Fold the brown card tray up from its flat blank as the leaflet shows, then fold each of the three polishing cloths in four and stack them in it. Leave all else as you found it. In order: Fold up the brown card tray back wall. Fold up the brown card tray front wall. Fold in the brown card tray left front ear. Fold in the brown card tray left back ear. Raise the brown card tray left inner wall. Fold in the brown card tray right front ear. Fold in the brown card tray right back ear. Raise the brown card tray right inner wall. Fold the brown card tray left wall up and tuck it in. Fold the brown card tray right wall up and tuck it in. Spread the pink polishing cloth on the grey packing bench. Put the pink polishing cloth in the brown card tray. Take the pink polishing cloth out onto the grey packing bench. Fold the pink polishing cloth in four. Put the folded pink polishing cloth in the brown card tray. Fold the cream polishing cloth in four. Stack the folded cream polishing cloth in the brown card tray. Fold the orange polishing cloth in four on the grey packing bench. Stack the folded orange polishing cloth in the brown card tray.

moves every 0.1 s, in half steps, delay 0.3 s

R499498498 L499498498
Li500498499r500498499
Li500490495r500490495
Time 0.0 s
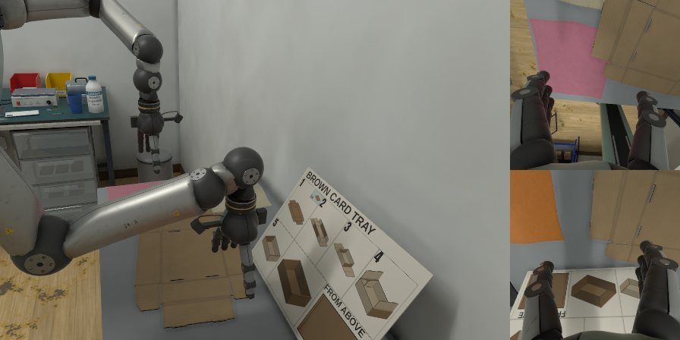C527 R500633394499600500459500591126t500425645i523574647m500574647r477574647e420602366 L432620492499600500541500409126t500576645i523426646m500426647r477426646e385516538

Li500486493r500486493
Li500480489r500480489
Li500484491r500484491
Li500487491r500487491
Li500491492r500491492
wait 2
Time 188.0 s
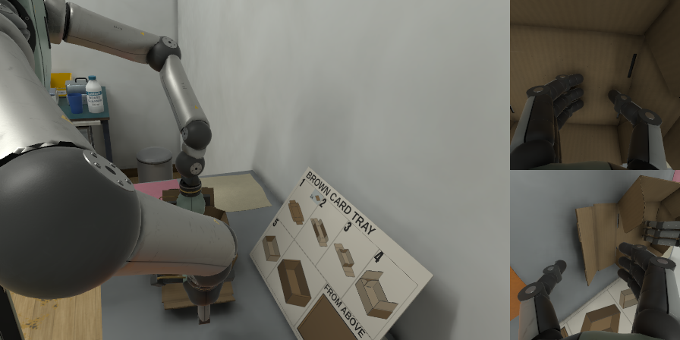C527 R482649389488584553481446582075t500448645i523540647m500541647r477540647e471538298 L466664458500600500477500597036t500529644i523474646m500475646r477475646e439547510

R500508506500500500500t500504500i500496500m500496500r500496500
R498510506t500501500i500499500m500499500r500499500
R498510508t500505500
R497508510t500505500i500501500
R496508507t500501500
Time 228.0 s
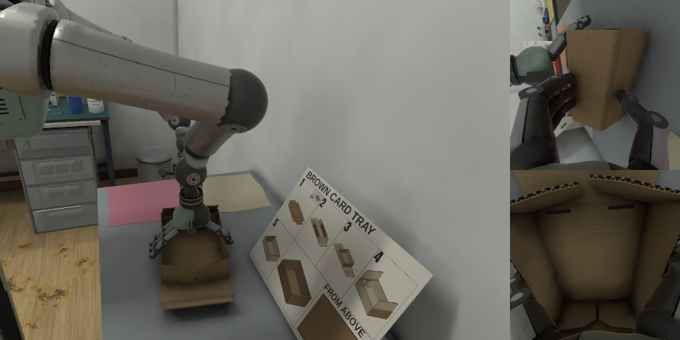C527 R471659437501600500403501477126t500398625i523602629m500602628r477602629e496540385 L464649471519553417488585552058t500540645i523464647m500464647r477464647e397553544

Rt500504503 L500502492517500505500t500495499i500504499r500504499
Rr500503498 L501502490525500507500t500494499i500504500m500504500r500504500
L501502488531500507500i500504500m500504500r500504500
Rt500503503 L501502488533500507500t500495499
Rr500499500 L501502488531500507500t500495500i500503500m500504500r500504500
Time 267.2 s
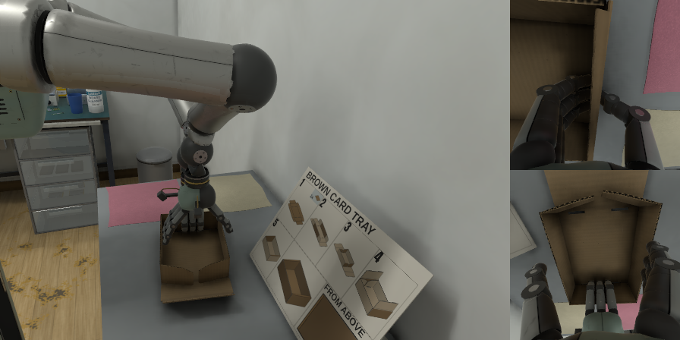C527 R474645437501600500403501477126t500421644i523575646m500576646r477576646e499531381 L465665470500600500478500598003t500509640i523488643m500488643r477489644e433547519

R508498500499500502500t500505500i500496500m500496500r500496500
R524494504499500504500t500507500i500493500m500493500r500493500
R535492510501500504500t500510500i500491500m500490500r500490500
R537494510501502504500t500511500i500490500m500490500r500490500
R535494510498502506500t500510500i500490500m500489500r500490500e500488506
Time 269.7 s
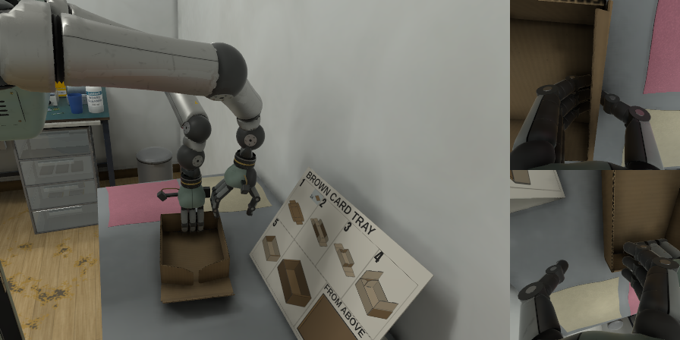C527 R495646469484599496404484478084t500448645i523550647m500550647r477550647e485536411 L465665470500600500478500598003t500509640i523488643m500488643r477489644e433548519

R497504520
R498502516
hold
hold
hold
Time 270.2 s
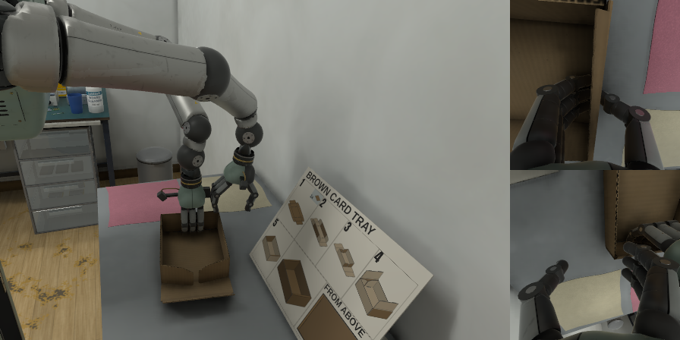C527 R494647476484599496404484478084t500448645i523550647m500550647r477550647e478539418 L465665470500600500478500598003t500509640i523488643m500488643r477489644e433548519

hold
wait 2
R499502496
R499504496
R502506494
R502506494
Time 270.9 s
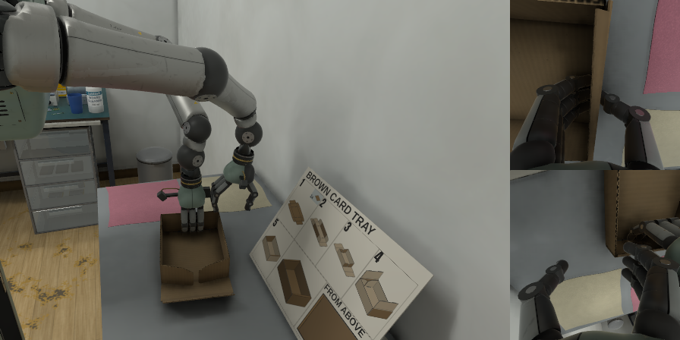C527 R494647476485599496404484478084t500448645i523550647m500550647r477550647e478539418 L465665470500600500478500598003t500509640i523488643m500488643r477489644e433548519

R499506496
R501506496
R501508498
R501508498
R501498498 L501500498500500500500
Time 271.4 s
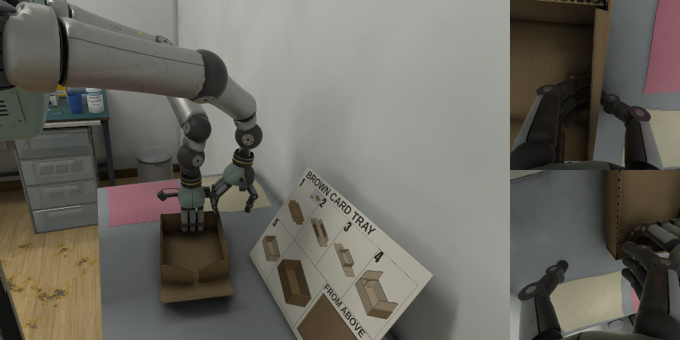C527 R494649475485599496404484478084t500448645i523550647m500550647r477550647e478540418 L465665470500600500478500598003t500509640i523488643m500488643r477489644e433548519

R499498498
Lt500480490i500510497m500511496r500512496
hold
Rm500499500
hold
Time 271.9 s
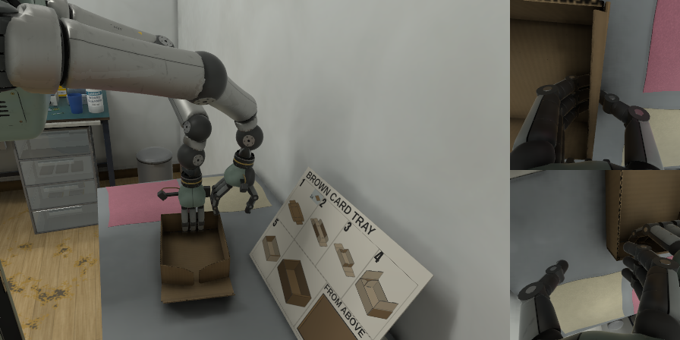C527 R495649476484599496404484478085t500448645i523550647m500551647r477550647e478540418 L465665470500600500478500598003t500509641i523487644m500488644r477488644e433547520

hold
R499506496
R499510496
R497516497
R497518497
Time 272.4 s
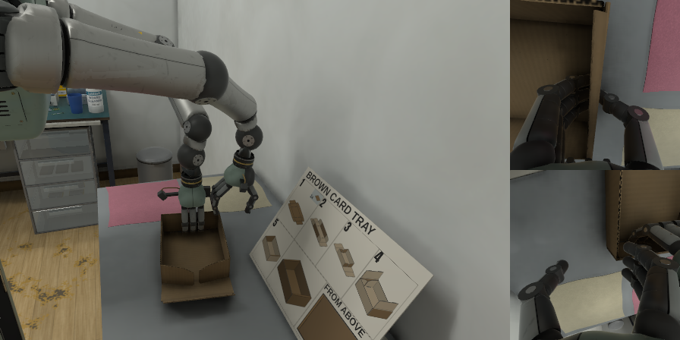C527 R495649476484599496404484478085t500449645i523550647m500551646r477550647e478540418 L465664470501600500478500598003t500509641i523487644m500488644r477488645e433547520

R495520496
R495522496m500497502
R495524496m500496503
R495524496m500495503
R495526496
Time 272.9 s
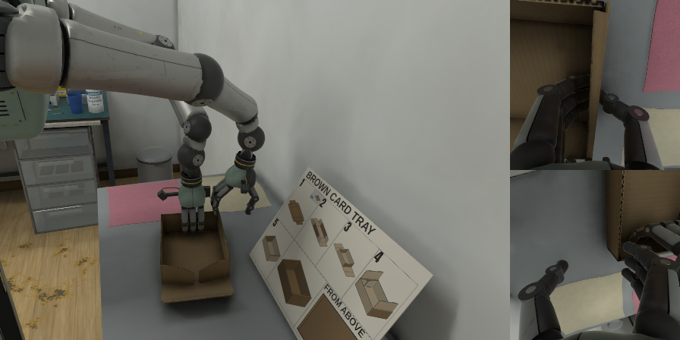C527 R495650476482598496404482479087t500449645i523550647m500553645r477550647e476542420 L465664470501600500478500598003t500509641i523487644m500488644r477488645e433547520

Rm500494504
R493526496m500493504
R493528496
Rm500492504
Rm500491504
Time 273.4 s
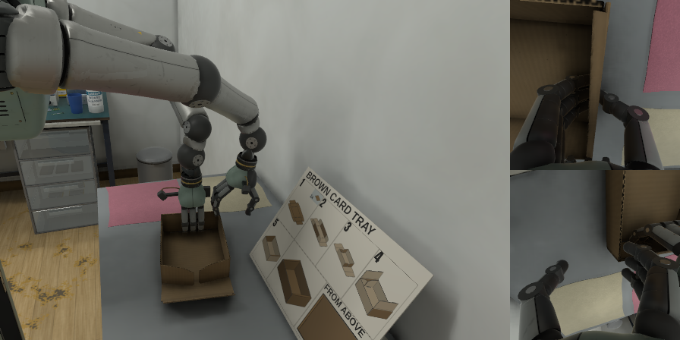C527 R495650476480598496404480479087t500449645i523550647m500553645r477550647e474543421 L465664471501600500478500598003t500509641i523487645m500487645r477488645e433547520

hold
Rm500490504
Rm500490504 Li500511495m500513495r500514494
hold
R494530498m500490504
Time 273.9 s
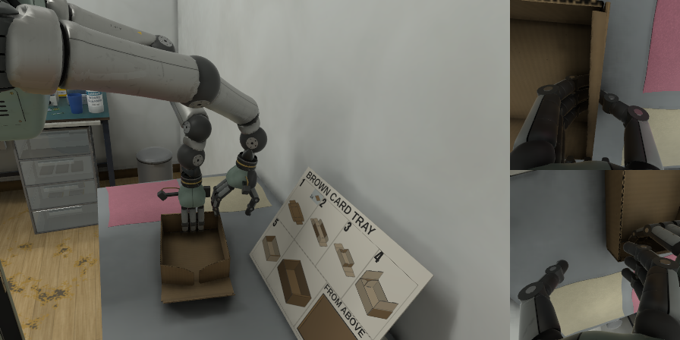C527 R495650475480598496404480479087t500449645i523550647m500553646r477550647e474543421 L465665471501600500478500598003t500508641i523487645m500487645r477488645e433547520

R494532498m500489504
R492532498
Rm500487503
hold
Rm500487503
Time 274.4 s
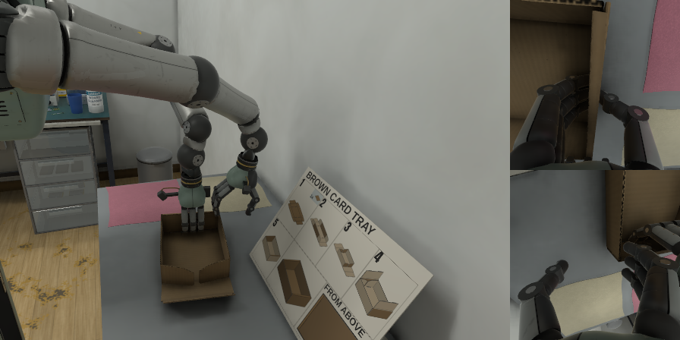C527 R495650475480598496405479479087t500448645i523550647m500553647r477550647e474543422 L465665470501600500478500598003t500508641i523487645m500487645r477488645e433547520

hold
Rm500487503
R492534498 Lt500486493i500508497m500509497r500510496
Rm500486502 Lt500491496i500505498m500506498r500507497
Lt500494498i500503499m500505499r500506498
Rm500486502 Lt500496499i500502499m500503499r500504498
Lt500497500r500504499
Rm500486503 Lt500498500i500501500m500502500r500503499
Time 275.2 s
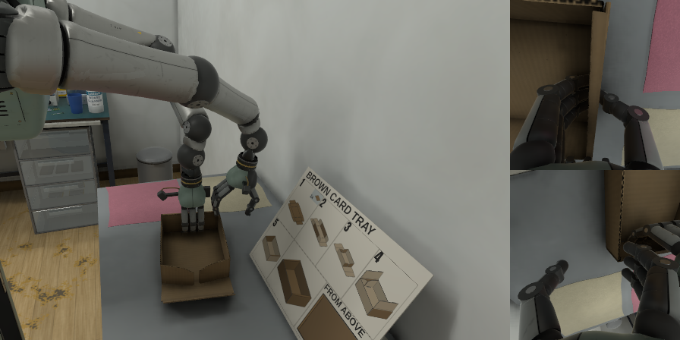C527 R495650475479598496405479479085t500448645i523550647m500552647r477550647e474543422 L465665470501600500478500598004t500509641i523487645m500487645r477487645e433547520

Lt500498500m500501500
Lt500498499i500500501r500502499
Lt500498499i500499500
Lm500499500r500501499
Rm500485503 Lt500497499i500500501m500501500r500503499
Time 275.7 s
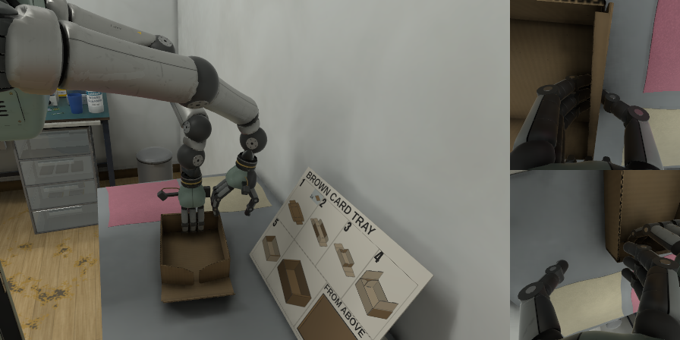C527 R495651475479598496405479479085t500448645i523550647m500551646r477550647e474543422 L465665470501600500478500598005t500511643i523487645m500488645r477488645e433547519

Lr500503500
R497532497
Lr500502500
R496532499
Rm500484503
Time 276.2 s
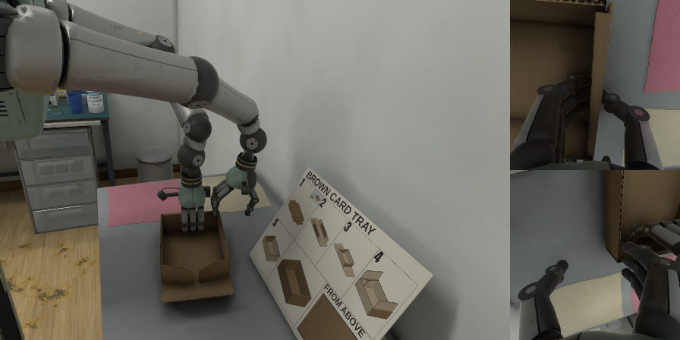C527 R495651475480598496405479479085t500448645i523550647m500552646r477550647e474543422 L465664470500600500478500598006t500511643i523487645m500487645r477488645e433547519

L498506499
L498510499m500501500
Rm500483503 L498512499
R496534499
R496534499 L498514499
hold
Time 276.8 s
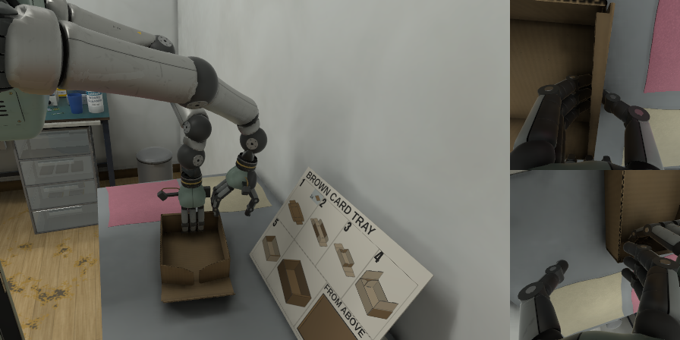C527 R495651475480598496405479479085t500448645i523550647m500552646r477550647e473544422 L465665470501600500478500598006t500512643i523488645m500488645r477488645e433547519

hold
R496524499m500483503
R496514499
R498506499m500484502
R500498500
R502490501m500487501
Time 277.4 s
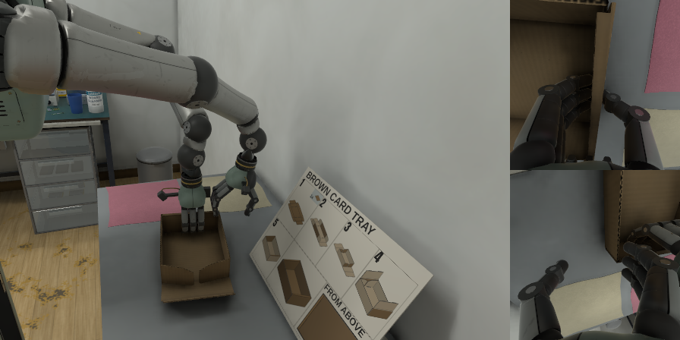C527 R494650475480598496404480478082t500448645i523550647m500548648r477550647e474543421 L465665470501600500478501598006t500512643i523488645m500488645r477489645e433548519

R504484499m500490500 L498512501
R501488498m500503499
Rm500512498
Rm500513498
hold
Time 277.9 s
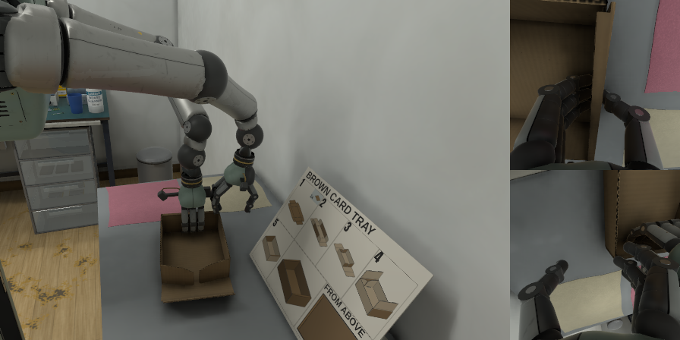C527 R494647475484599496404484478073t500448645i523550647m500538648r477550647e478539418 L465665470500600499478501598006t500512643i523488645m500488645r477489645e433547520

R500500494t500504500i500499500m500498499r500498500
R503494468501504498500t500507500i500495500m500492500r500495500
R504484439501506496500t500510500i500492500m500488500r500492500 L498514501
R507480423501506496500t500511500i500489500m500488500r500489500
R507480423501506498500i500489500m500490500r500488500
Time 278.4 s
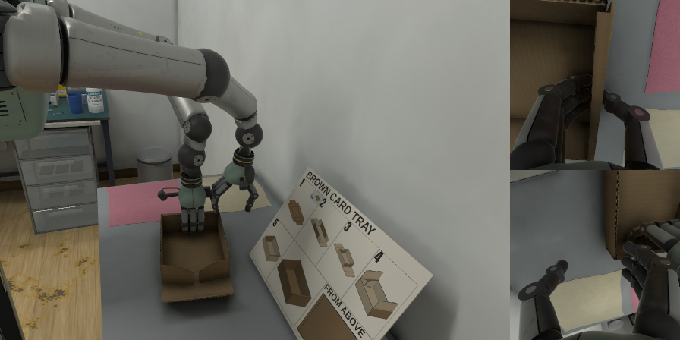C527 R494647473485599496403485479077t500451645i523549647m500545647r477549647e482538415 L465665470501600499478501598006t500512643i523488645m500488645r477489645e433547519

R506480427501506498500i500488500m500495500r500488500
R505482431501508498500t500504500i500495500m500496500r500495500
R499490437501516498500t500504500i500495500r500495500
R491496450500524500500t500505500
R489498456499528502500t500505500
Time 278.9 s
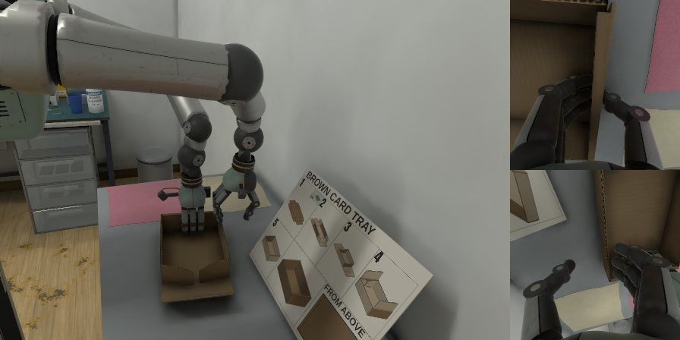C527 R496642453488599498402488485055t500461645i523534647m500533647r477534647e495532391 L465665470500600499478501598006t500512643i523488645m500488645r477489645e433547520

R489498456499528502500t500505499i500497499m500497499r500497499
R489498456500528500500t500502500i500499500m500500499r500499500
R488500453500530500500t500501500e509500446
R490500454500530500500m500501500
R490498454500528500500
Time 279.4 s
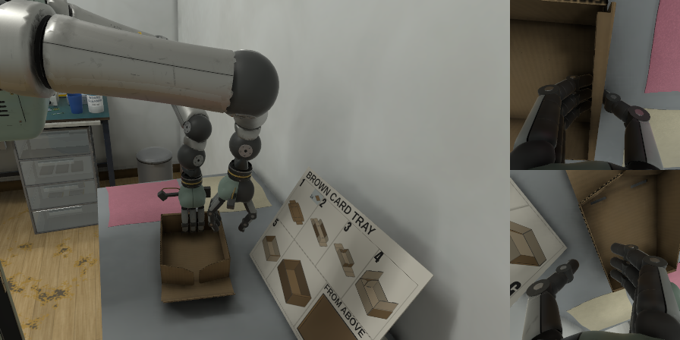C527 R494641441489599502401488510046t500466645i523531646m500530646r477531646e500533375 L465665470500600499478501598006t500512643i523488645m500488645r477489645e433547520

R490498454499528502500 L498512501
R489498456499528502500
R487500457501532502500
R486502459501534502500
R485502458501536502500
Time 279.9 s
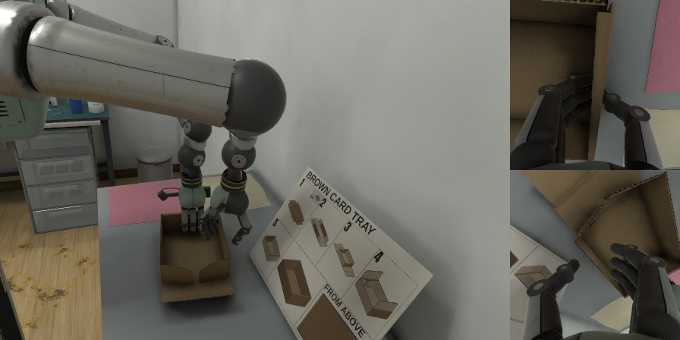C527 R491641428489599505408488536047t500466645i523532647m500531646r477531647e501533360 L465665470500600500478501598006t500512643i523488645m500488645r477489645e433548520

R485500458503536503500
R485500458503536503500
R485502458503536503500
R485502458503536503500
R484500460503536503500e484500446
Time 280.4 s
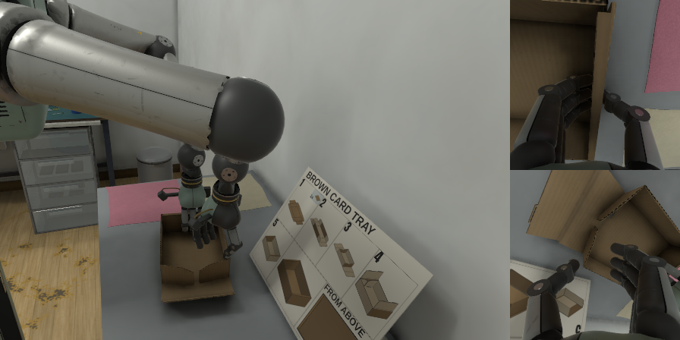C527 R487641417489599511425485564047t500466645i523532647m500531646r477531647e498536344 L465665470500600500478500598006t500512643i523488645m500488645r477489645e433548520

R484502460503534505500
R485502458501534504500
R485500463501532502500
R490498470504528501500
R489500472504524501500
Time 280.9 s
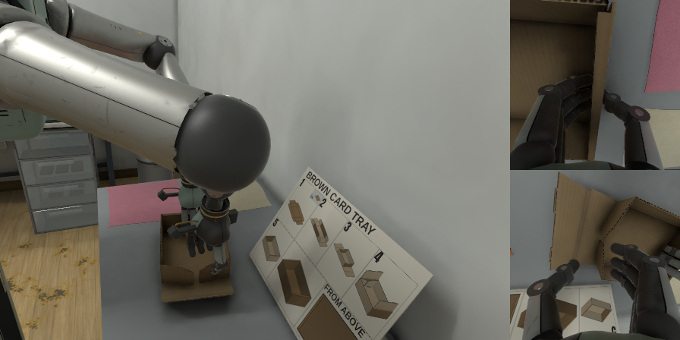C527 R483642406491598516451481585047t500466645i523532647m500531646r477531647e493536328 L465665470500600500478500598006t500512643i523488645m500488645r477489645e433547520

R490500470502524501500
R490500470502524501500
R490500475504522501500
R492500483502514501500
hold
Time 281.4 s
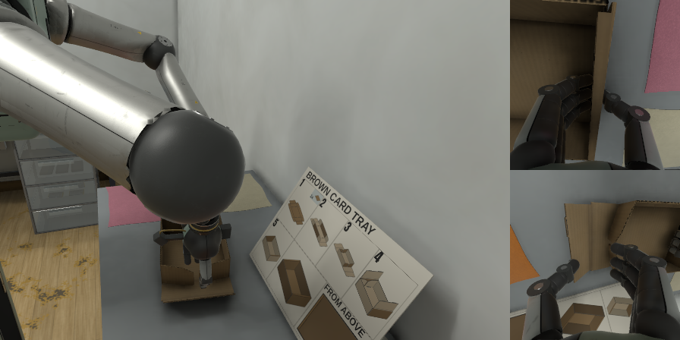C527 R481642397495598521475478594047t500466645i523532647m500531646r477531647e487537316 L465665470500600500478500598006t500512643i523488645m500488645r477489645e433547520

hold
hold
hold
hold
hold
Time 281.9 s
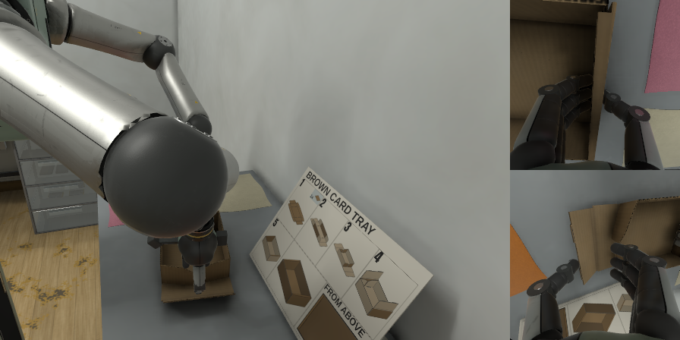C527 R480642395496597522479478595047t500466645i523532647m500531646r477531647e485537313 L465665470500600500478500598006t500512643i523488645m500488645r477489645e433547520

hold
R497498503
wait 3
R504516495499500502500
R508536488
R505546489
R501546496e505516514
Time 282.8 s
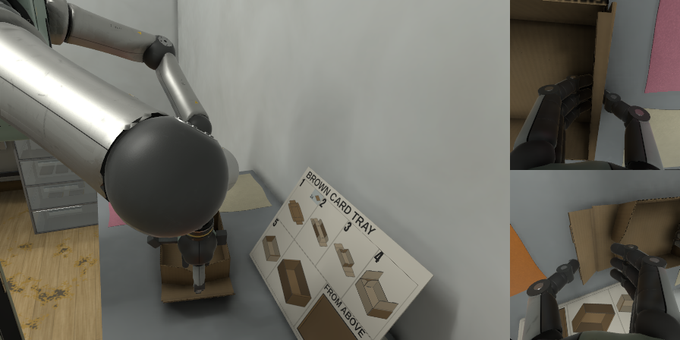C527 R480643395495597522479478595047t500466645i523532647m500531646r477531647e485537313 L465665470500600500478500598006t500512643i523488645m500488645r477489645e433547519

R498548501
R499544504
R496536507502500501500
R496528513
R495520519
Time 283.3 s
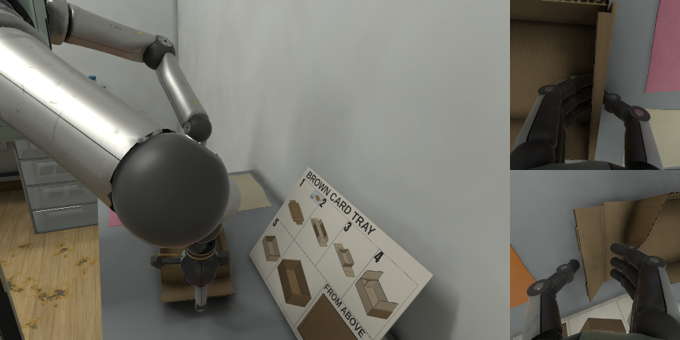C527 R481656394495597522479478595047t500466645i523532647m500531646r477531647e485542316 L465665470500600500478500598006t500512643i523488645m500488645r477489645e433548520

R494512523
R495504517
hold
hold
hold
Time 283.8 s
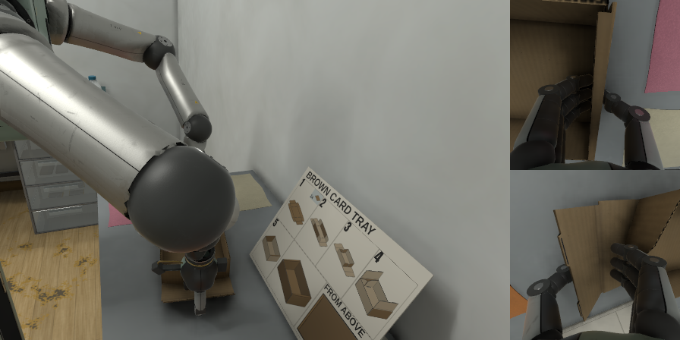C527 R480661398494597522479477595047t500466645i523532647m500531646r477531647e487546320 L465665470500600500478500598006t500512643i523488645m500488645r477489645e433548520

R497500503
R496502507498500499500
R497504512
R497504512
R497502512501500498500
R497500512
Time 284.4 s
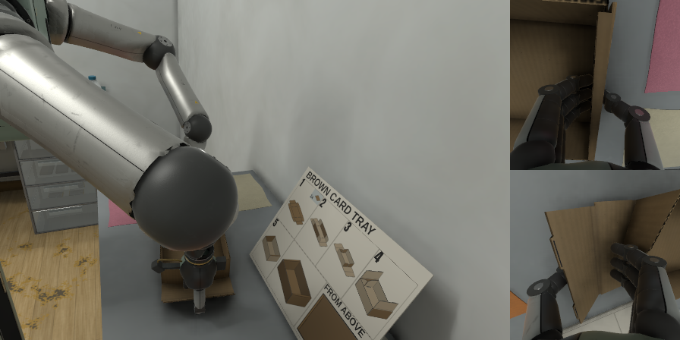C527 R480661399495597522479478595047t500466645i523532647m500531646r477531647e487547322 L465665470500600500478500598006t500512643i523488645m500488645r477489645e433548520

R494500513
R494502513
R497500512
R497500512
R496500513
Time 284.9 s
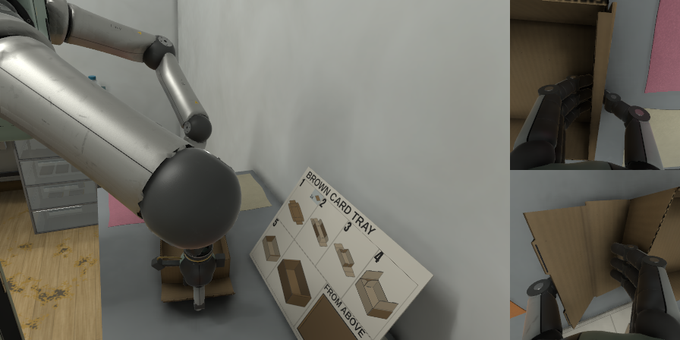C527 R479662402496597522479477595047t500466645i523532647m500531646r477531647e488548324 L465665470500600500478500598006t500512643i523488645m500488645r477489645e433548520

R496500513
R496500513t500501500
R496500513
R496500513
R496498515502500501500t500503499
